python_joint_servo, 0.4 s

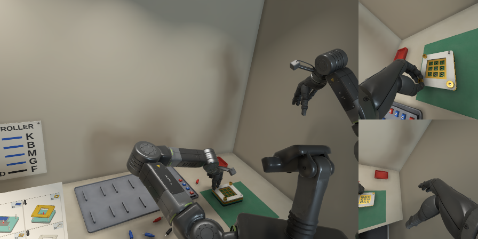R joints 148 8 -78 42 -94 106 -145, 545 -85 1294, 0 0 -100, 100 -1 0, 96, tips 15 -12 123, 21 106 124, 4 106 125, -13 107 122, -28 104 102. L joints 125 48 -119 108 75 -46 46, 566 175 849, 2 0 -100, -92 38 -1, 6, tips 18 -37 124, 24 -60 126, 5 -56 125, -10 -43 56, -22 -41 51. Torso joints 162. Base. Camera -459 280 1599, 92 9 -39, 14 -99 10
right.servo_j([2.582, 0.140, -1.355, 0.734, -1.640, 1.853, -2.534])
right.gripper.move(0.096)
right.move_thumb(0.015, -0.012, 0.123)
right.move_index(0.021, 0.106, 0.124)
right.move_middle(0.004, 0.106, 0.125)
right.move_ring(-0.013, 0.107, 0.122)
right.move_little(-0.028, 0.104, 0.102)
left.servo_j([2.183, 0.835, -2.074, 1.880, 1.302, -0.797, 0.802])
left.gripper.move(0.006)
left.move_thumb(0.018, -0.037, 0.124)
left.move_index(0.024, -0.060, 0.126)
left.move_middle(0.005, -0.056, 0.125)
left.move_ring(-0.010, -0.043, 0.056)
left.move_little(-0.022, -0.041, 0.051)
torso.move(0.162)
base.move(0.000, 0.000, 0.000)

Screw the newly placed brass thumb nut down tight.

right.servo_j([2.582, 0.141, -1.355, 0.736, -1.640, 1.854, -2.533])
left.servo_j([2.035, 0.878, -1.907, 1.678, 1.891, -0.783, -0.272])
left.gripper.move(0.000)
left.move_thumb(0.015, -0.053, 0.118)
left.move_index(0.022, -0.048, 0.121)
left.move_middle(0.006, -0.050, 0.122)
left.move_ring(-0.011, -0.043, 0.056)
left.move_little(-0.021, -0.041, 0.051)
